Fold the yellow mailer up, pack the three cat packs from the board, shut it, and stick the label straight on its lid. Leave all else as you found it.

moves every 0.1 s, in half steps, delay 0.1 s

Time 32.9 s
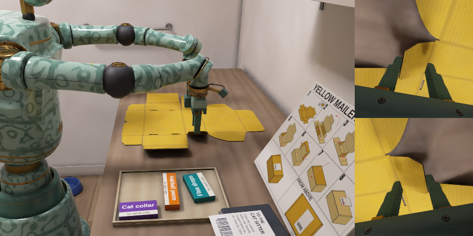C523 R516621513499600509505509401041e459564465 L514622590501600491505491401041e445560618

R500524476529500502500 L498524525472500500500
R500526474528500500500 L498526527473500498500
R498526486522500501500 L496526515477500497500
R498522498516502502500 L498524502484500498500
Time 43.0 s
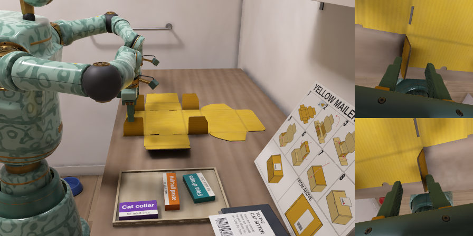C523 R459616524499598519504519402040e453558442 L458616575501598481504481402040e425552650

hold
hold
hold
R502486490505476495530 L500470500
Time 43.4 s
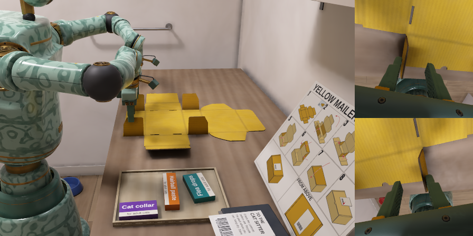C523 R459616524499598519504519402040e453558442 L458616575501598481504481402040e425552649

R507474481511450490540 L500446498500502498500
R505476481514444486537 L497456490501514492500
R504484485514444484513 L494480485504528487500
R501492490515444482500 L494492485504534485500
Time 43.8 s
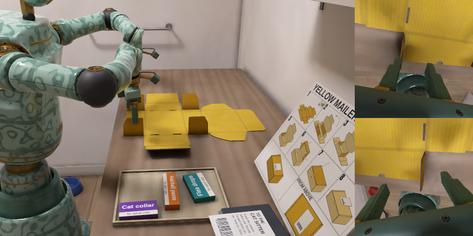C523 R460612521499597525534524409088e450560436 L458608574503598481499481402040e424548649

R499498492515446482506 L494494485504534483500
R499500492515448482500 L493494483503534481500
R499498492517446479505 L493492483504534483500
R499498492517446479500 L493494483504534483500
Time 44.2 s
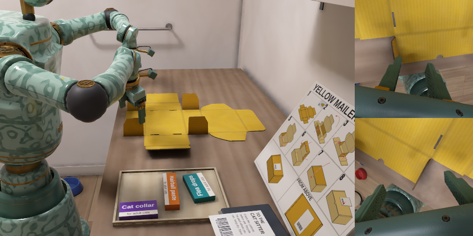C523 R460611519500593536571525434099e446566429 L457607571511598483471486405040e426548648

R499502492517446479500 L495496482504534483500
R497508494517448479500 L495496482504532483500
R499514492519448477500 L495498482504532483500
R499518492519448475500 L494500477502534484500
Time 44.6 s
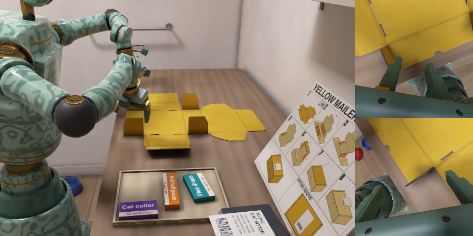C523 R460612517497588548594518472104e440573423 L455606567519596482447494416040e427549647

R499522494519454477496 L494502473501534482500
R498536512512472486500 L496506470501532480500
R497550531503490493485 L495510468499532482500
R497542531 L497512468499532482500
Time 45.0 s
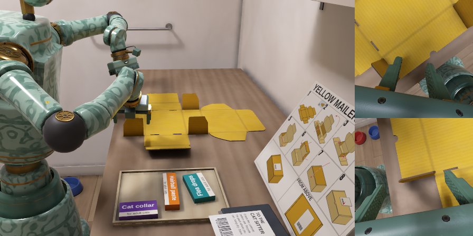C523 R460618517494582557600504505100e435581420 L454607561527594477427505432040e429552645

R497526521500500500470 L495514468499532480500
R499512508501500504500 L495512468499532480500
R500506502498500510500 L497512468499534482500
R504502501496500529500 L500514470499534482500
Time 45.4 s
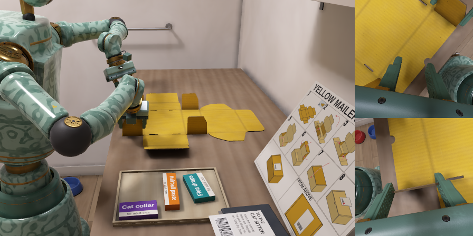C523 R460624522493582557600504506069e437585424 L454610554534589469414516452040e431557643

R510496501497502547500 L497514468499532482500
R512494502496502553500 L497512468501532480500e507520491
R514494502496500553500 L497512468501532480500
R517494504496500553500 L498514470499532482500
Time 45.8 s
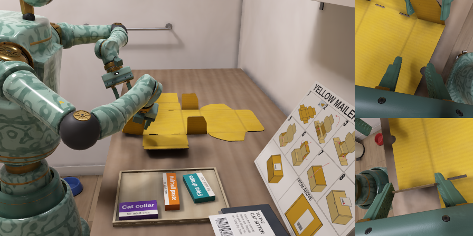C523 R462622522470577556595532506069e442583429 L453613547538584460408530475040e433563641

R519494503496502551500 L502516469499530480497
R519496503495502549500 L518526471501520467500
R516498502495500547500e521516558 L532536471504508457496
R510500502496500529500e510520541 L540540470503500451500
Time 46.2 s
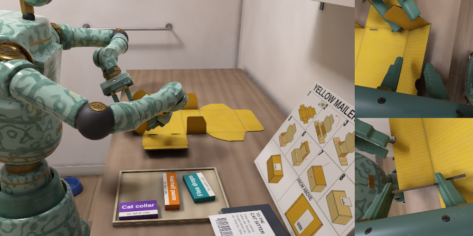C523 R466620522443561554575566505069e449582440 L455617540544576453412547495037e434571638

R502502502498502510500 L538538472503498453500
L524524482502500469500
L511510492499500490464
L504504499
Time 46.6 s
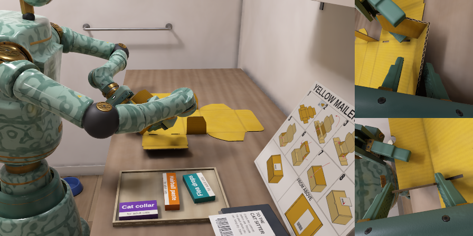C523 R468619523436554554566575504069e450584445 L462624534565561454430572497035e434585631

hold
hold
hold
L504496501500496500500
hold
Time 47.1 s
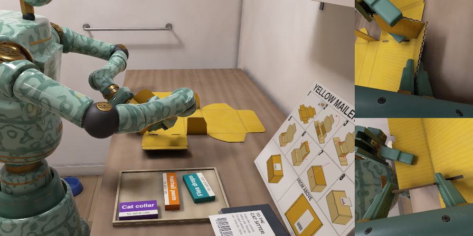C523 R468619523436554554566575503069e450584445 L462625534564560453430572497003e434585632

hold
R496502501500498500530
hold
hold
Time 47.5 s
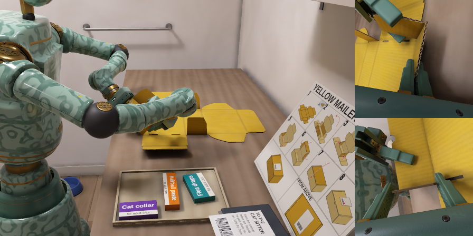C523 R468619523435554553566575504071e450584445 L462625534565560453431572497003e434585631

R500502498
R503500495500502500511
R518484483499502496500e499496494
R537472466498500486500e501490492 L496496501499500504500
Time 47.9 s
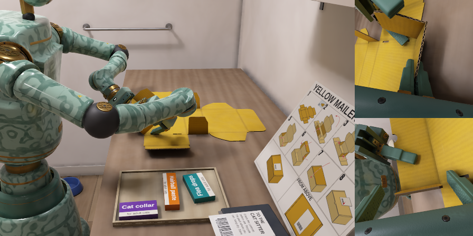C523 R468619523435554554566575505107e450584445 L463625534565560454431572496003e434585631

R552460458496498470500 L499496504501500520500
R552454466494494460500 L507494503499500536500
R547462479487488455500 L510494502498500543500
R543474492481482454500 L510492502498498543500
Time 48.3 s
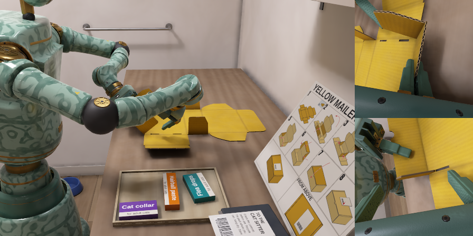C523 R476613516443564552576564505110e451579443 L464624534560565453425566496003e435580632

R542480500477478455500 L512492502498498543500
R543482504477480457500 L512494500499500545500
R554486508477486457500 L512496500499500545500
R567492514475494455497 L512496500498498543500
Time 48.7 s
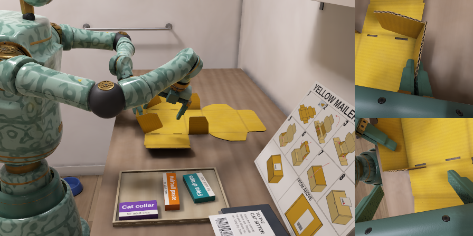C523 R487607515466588532594532510110e455570448 L467623534533581451406535495003e438570632

R578500523473502454500 L512498502498498543500
R585504528475506453500 L510498502498498541500
R590508531475506453500 L506500501500498524500
R583508528475506455500 L500502500499500508500
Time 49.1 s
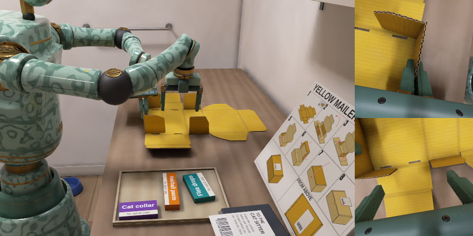C523 R504606519498599513600501508107e458566459 L470622534506586450400504495003e440566629

R549504519486504472500 L496504501500500502500
hold
hold
hold
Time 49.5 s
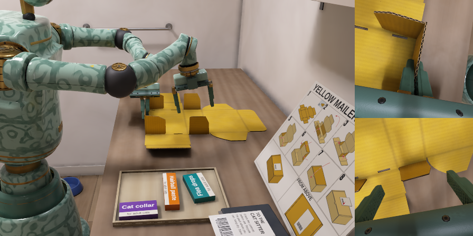C523 R516607523519598501598481506107e459565468 L470622534504587450400501494003e440566628

R500500500 L498500500
hold
R502520500
R508554499500502500500
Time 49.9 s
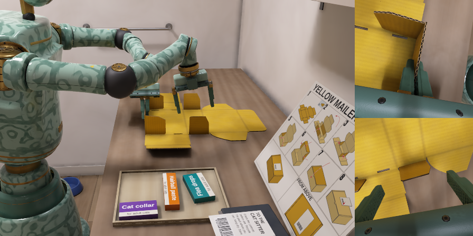C523 R516607523519598501598481506107e459566468 L470622534504587450400501494003e440567628

R510578497
R504584497
R496566499499500494488
R492530499500500488500
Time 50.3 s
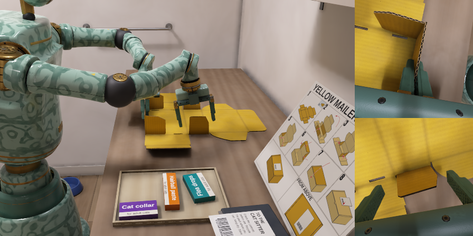C523 R518623523519598501598481505107e458574470 L470623534504587450400501494003e440567628

R488500500501500482500
R484486500503500479500
R480484499503500477500
R478484499500500476500
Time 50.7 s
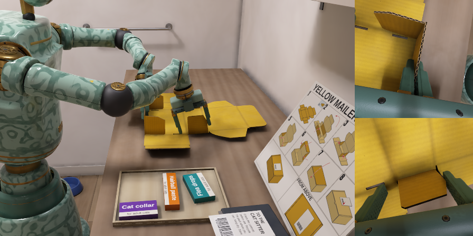C523 R516625522531595501595469505095e456578463 L470623534503587450400500495003e440567628

R472474500502500484496
R459462498500500502500
R455456497499500518485
R456462501498500529500
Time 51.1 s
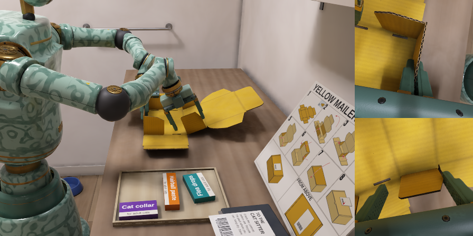C523 R510619522541591502591458504094e456576456 L469623534502587450400499496003e440567628

R458472500497500535488
R457478498498498539500
R453486499498498543492
R453490497497500547500
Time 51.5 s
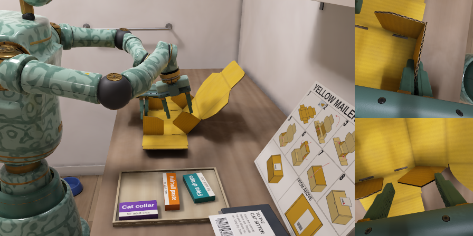C523 R501612522520598501598480505069e457569458 L469623534502587450400500496003e440567628

R453498497497500545500
R455506499498500539500
R465510499498500529500
R484508498498500516500
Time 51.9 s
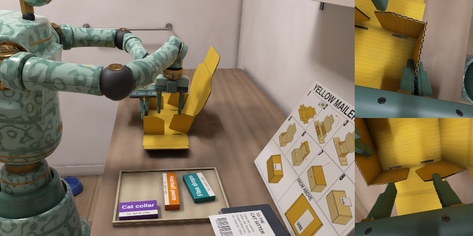C523 R491610521490600499599510505061e458564461 L469623534502587450400500496003e440567628

hold
hold
hold
R490508499500502502500
